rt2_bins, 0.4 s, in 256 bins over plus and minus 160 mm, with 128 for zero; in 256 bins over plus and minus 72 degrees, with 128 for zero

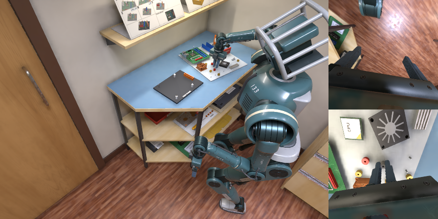R 315 -497 829, -1 0 -100, -92 40 0, 12. L 290 229 670, 0 0 -100, 0 100 0, 110. Base. Camera 274 792 1697, 22 -65 -73, -95 -31 -2

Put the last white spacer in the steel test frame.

0 140 141 157 128 128 133 240 128 128 128 128 128 128 0 128 128 128
